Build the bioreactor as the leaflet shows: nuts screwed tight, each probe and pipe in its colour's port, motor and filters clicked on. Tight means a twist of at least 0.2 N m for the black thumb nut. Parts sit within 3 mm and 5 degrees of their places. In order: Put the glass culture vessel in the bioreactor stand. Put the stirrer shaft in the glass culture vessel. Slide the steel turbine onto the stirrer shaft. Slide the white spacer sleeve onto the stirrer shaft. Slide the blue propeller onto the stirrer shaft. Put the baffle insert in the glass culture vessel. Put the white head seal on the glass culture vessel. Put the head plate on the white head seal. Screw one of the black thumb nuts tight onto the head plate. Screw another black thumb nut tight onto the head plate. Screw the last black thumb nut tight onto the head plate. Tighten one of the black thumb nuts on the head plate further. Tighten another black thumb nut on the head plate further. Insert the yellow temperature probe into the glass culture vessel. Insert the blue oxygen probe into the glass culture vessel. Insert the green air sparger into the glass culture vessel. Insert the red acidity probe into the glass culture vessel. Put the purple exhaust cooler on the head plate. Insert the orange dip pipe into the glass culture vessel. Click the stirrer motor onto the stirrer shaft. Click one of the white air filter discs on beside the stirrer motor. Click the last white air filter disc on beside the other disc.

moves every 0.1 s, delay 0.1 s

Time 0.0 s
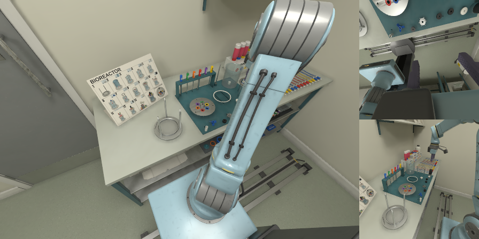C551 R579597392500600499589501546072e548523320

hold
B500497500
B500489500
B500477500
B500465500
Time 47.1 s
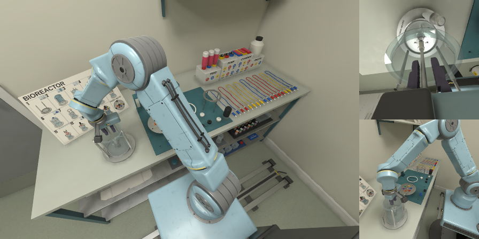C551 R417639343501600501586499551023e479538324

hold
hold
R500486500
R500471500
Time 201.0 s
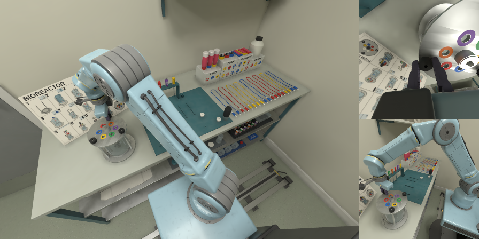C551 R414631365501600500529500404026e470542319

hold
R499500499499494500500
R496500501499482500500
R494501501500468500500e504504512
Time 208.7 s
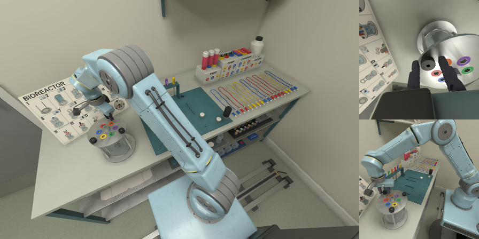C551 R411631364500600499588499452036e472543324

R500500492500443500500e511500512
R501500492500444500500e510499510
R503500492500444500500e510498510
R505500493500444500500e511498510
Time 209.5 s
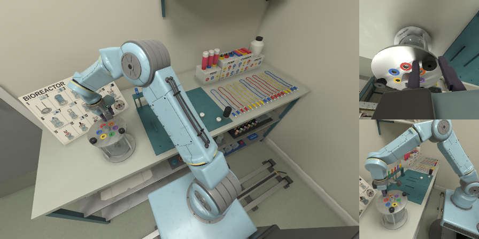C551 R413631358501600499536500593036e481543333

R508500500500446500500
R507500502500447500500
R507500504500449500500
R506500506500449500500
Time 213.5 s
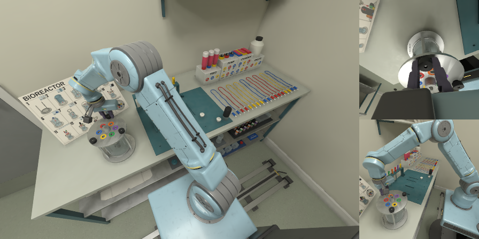C551 R412632362500600499600500505024e476543327

R502500504500556499500
R503500503500556499500
R504500502500552499500
R503500501500545500500
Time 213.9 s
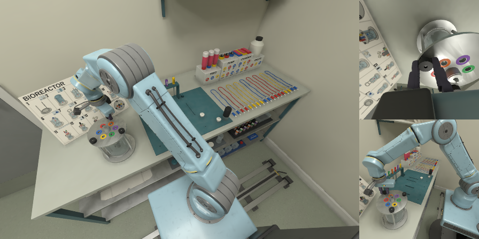C551 R413632364501600500570499429024e472543322

R502500500500531500500
R501500499500516500500
hold
hold
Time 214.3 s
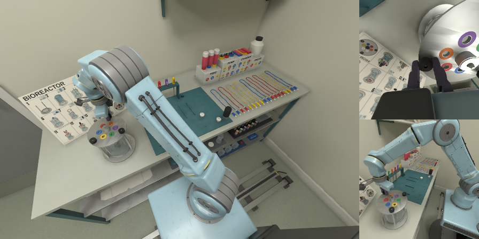C551 R414632365501600500529499404024e469543319

R499500499500499500512
hold
hold
R500500498
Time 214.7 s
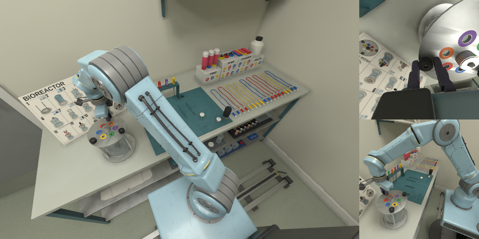C551 R414632365501600500529499404032e469543319

R500500498499498500500
R498500500499488500500
R496500502500475500500
R495500500500461500500
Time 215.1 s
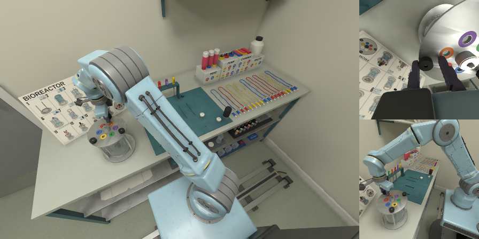C551 R413632365501600499535499406036e470543319

R494500497500450500500e508502514
R495500494500444500500
R496500493500443500500
R498500492500444500500
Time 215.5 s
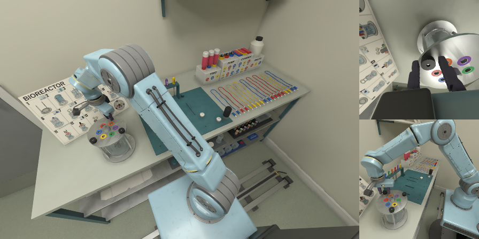C551 R411631364501600499588499452036e472544324

R500501492500444500500
R502500492500443500500
R503500492500443500500
R505500493500443500500
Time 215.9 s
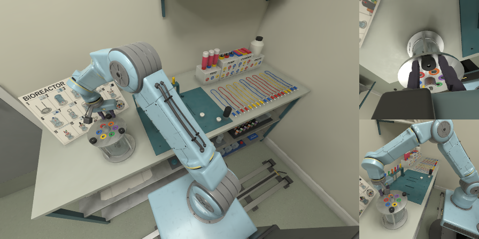C551 R411632360501600499594500534036e476543328

R506500494500444500500
R507500496500444500500e514500513
R508500497500444500500e514501514
R509500499500444500500e514502514
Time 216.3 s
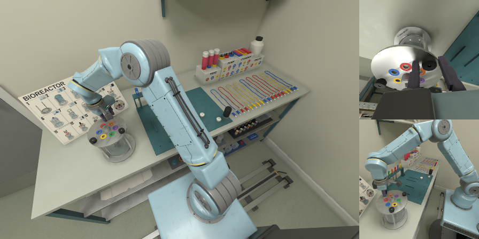C551 R413632358501600500537500593036e481543333

R508500500500445500500
R507500503500448500500
R507500504499448500500
R506500505499448500500
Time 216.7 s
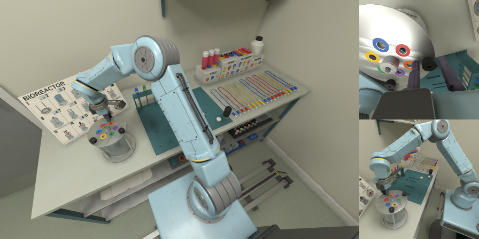C551 R417631358501600500457501590036e487543339

R505500506500449500500
R503500507500449500500
R502500507500451500500
R501500507500452500500e508512517
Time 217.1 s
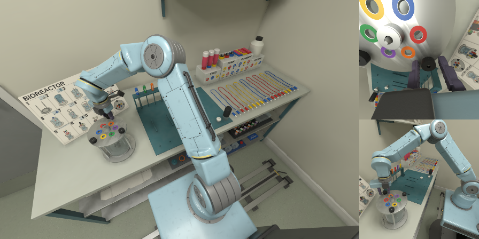C551 R419631360501600499406501533036e491546344

R499500506500456500500e507513517
R497501506500466500500
R496501502500481500500
R497500499
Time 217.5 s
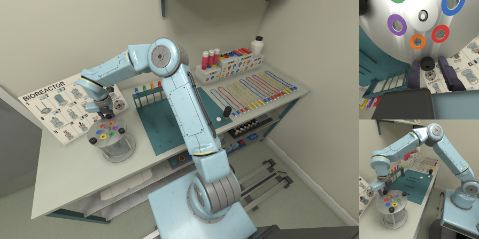C551 R418632363501600500404501470036e493551350

hold
R499500499500500500464
hold
hold
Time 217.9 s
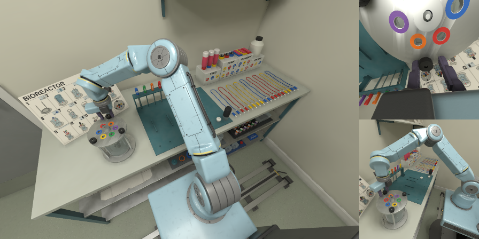C551 R418632363501600500406501465036e492551350

hold
hold
hold
R499500499499503500500
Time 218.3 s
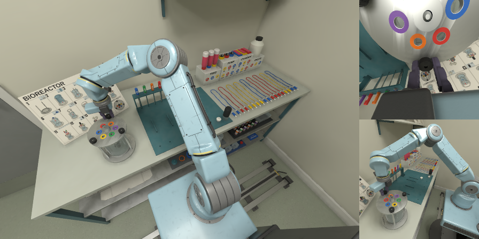C551 R418632363501600500406501465024e492551350

R500500498499514500500
R500500497500527500500
R499500495500539500500e493488484
R499500495500547500500
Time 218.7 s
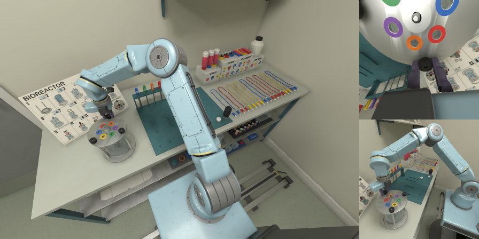C551 R418632362501600499401501486024e492550349

R498500495500551500500
R497500495500552500500
R496500495501553500500
R495500496501554500500
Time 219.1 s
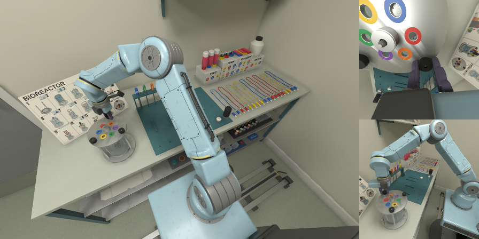C551 R417632360501600499417501555024e488545342

R495500497500553500500
R494500498500555500500
R494500499500555500500
R494500500500555499500
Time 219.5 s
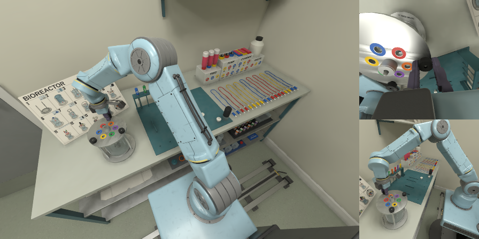C551 R415632359500600499484501599024e484543336

R494500501500556499500
R495500502500556499500
R496500503500556499500e490500491
R497500504500557499500e490501491
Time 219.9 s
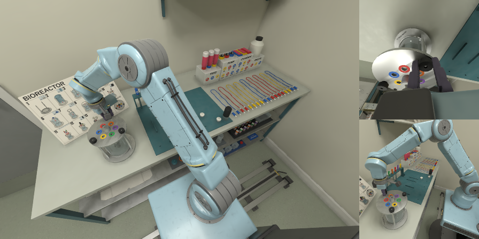C551 R413632359500600499563500578024e479542330

R498500504500557499500e490501490
R499500504500557499500
R500500504500557499500
R501500504500557499500
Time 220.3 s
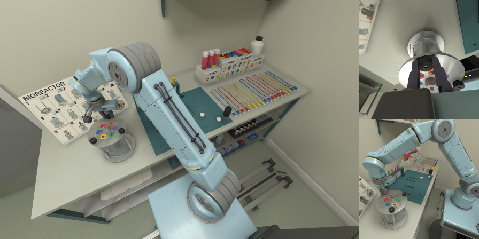C551 R412632362500600499600500503024e475543326

R502500504500557499500
R503500503500557499500
R503500502500551499500
R503500501500544500500
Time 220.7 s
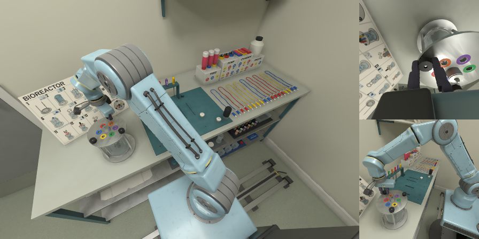C551 R413632364500600500568499427024e471543321

R502500500500530500500
R501500499499513500500
hold
hold
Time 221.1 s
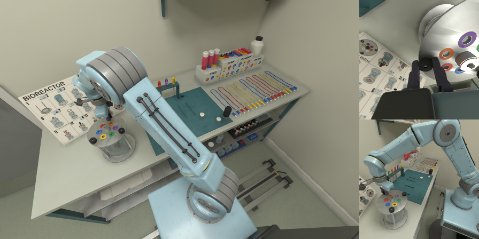C551 R414632365501600500529500404024e469543318

R499500499500499500512
hold
hold
R500500498499500500500
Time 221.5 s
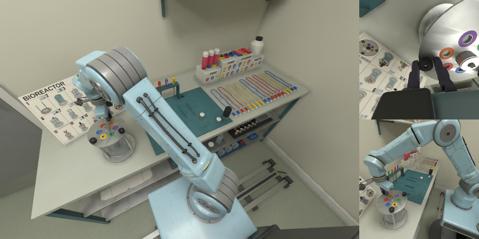C551 R414632365501600500529500404033e469543317

R499500499499493500500
R496500501499480500500
R495500501500466500500
R494501499500453500500
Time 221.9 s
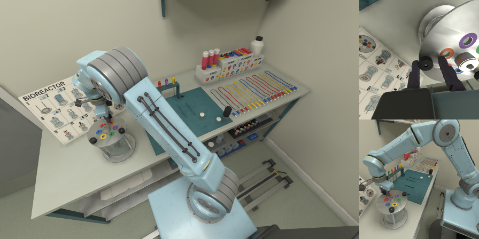C551 R413632365501600499541499409036e469543319

R495500495500446500500
R496500493500444500500
R497500492500443500500
R499500492500444500500e510500512
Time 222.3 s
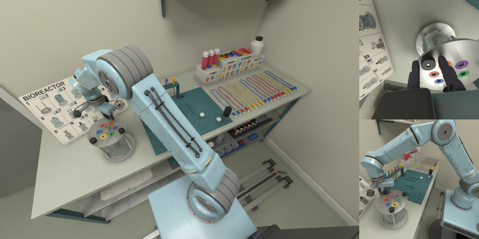C551 R411632363501600499593499463036e472543323

R501500492500444500500e512499513
R503500492500444500500
R504500492500443500500
R505500493500443500500
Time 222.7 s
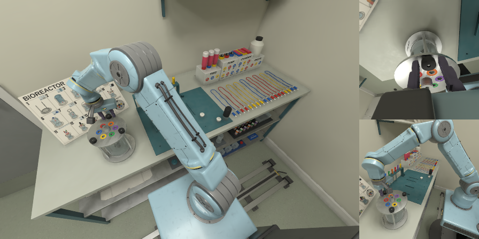C551 R411632360501600499589500545036e476543328

R507500496500444500500
R508500497500443500500
R508500498500444500500
R508500500500445500500
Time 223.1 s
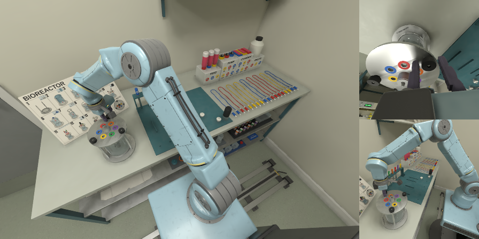C551 R414632358501600500524500597036e481542333

R508500502500446500500
R508500503500446500500
R507500505500447500500e513506517
R505500506499448500500
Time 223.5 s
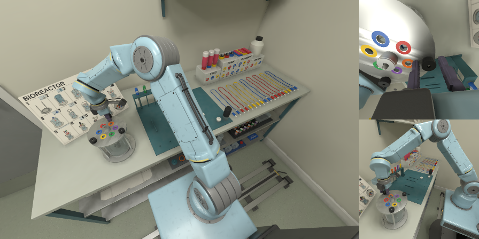C551 R417632358501600500445501583036e487543338

R504500507499449500500
R502500507500450500500
R501500507500451500500
R499500507500455500500
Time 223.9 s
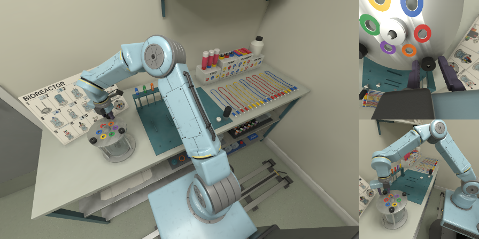C551 R419632361501600499402501521036e491546345

R498501505500462500500
R496500502500475500500
R497500500
R498500499
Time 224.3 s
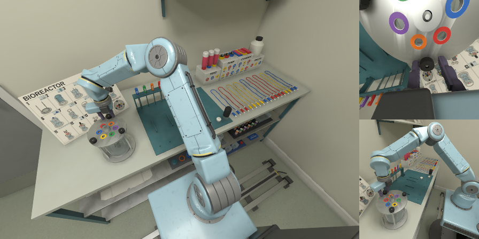C551 R418632363501600499406501467036e492549348

R499500500500500500464
hold
hold
hold
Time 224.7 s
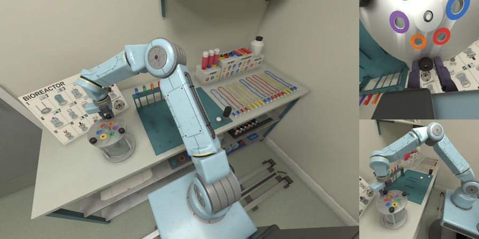C551 R418632363501600499406501465025e491549348

hold
hold
R499500500500501500500
R500500499500511500500
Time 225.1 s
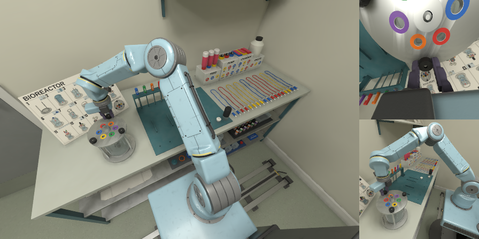C551 R418632363501600500406501465024e491549348

R500501498500523501500
R499501496500536501500
R499500495500546500500e496494492
R498500495500550500500e496494491
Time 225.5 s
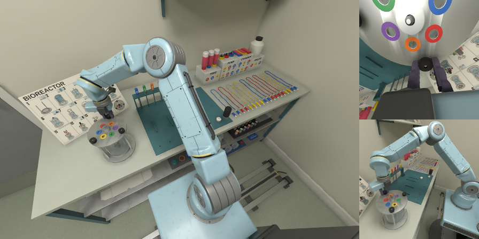C551 R418632362501600499400501497024e490548346

R497500495500552500500
R497500496500552500500
R496500496501552500500
R495500497501554500500
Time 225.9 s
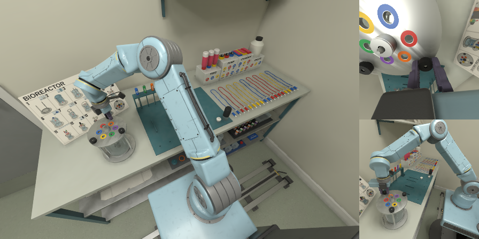C551 R417632360501600499426501567024e488545341

R495500498500554500500
R495500498500555500500
R494500500500556499500
R495500500500555499500
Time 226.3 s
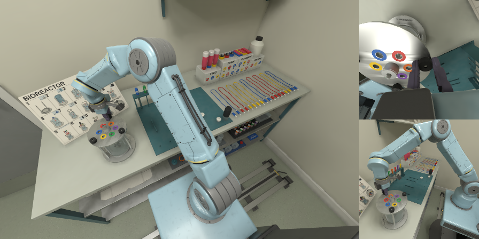C551 R415632359500600499497501600024e483543335

R496500501500549500500
R496500501500543500500e492501493
R497500501500537499500e494501495
R498500501500532499500
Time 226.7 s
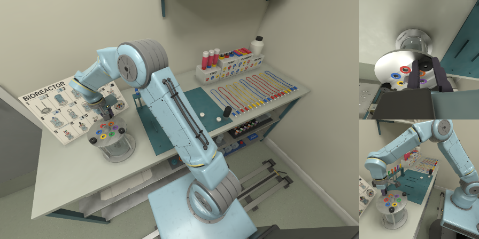C551 R413632360500600499566500575024e479542331

R498500501500531499500
R499500501500531500500
R499500501500531500500
R499500501500531500500
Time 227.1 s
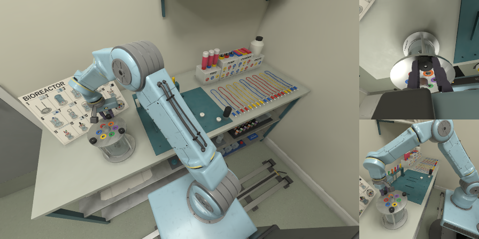C551 R412632361500600499593500538024e477543328

R499500501500531500500
R500500501500530500500
R500500501500530500500
R500500501499531500500
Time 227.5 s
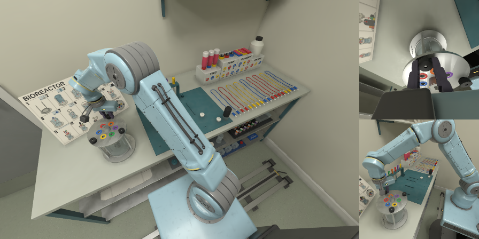C551 R412632362500600500600500494024e474543325

R500500501499531500500
R501500501500531500500
R501500501500531500500
R501500501500532500500
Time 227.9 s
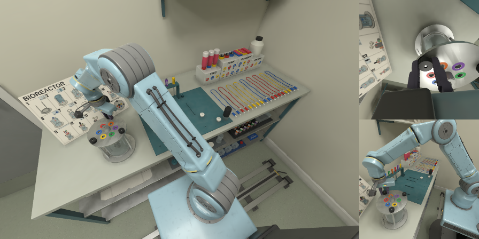C551 R412632363501600500587499451024e472543323

R502500501499532500500
R502500501499532500500
R503500501500535500500
R503500500500533500500
